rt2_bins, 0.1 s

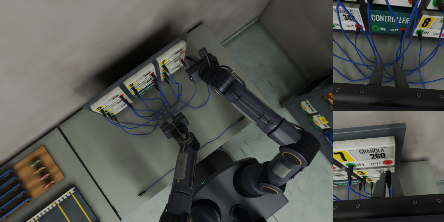R 649 -193 284, 71 0 -71, 0 -100 0, 11. L 551 3 111, 71 -1 -71, -1 -100 0, 22. Base. Camera 435 59 1260, 11 -6 -99, -60 -80 -2

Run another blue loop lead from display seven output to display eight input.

0 132 128 126 128 128 128 255 128 128 128 128 128 128 205 128 128 128
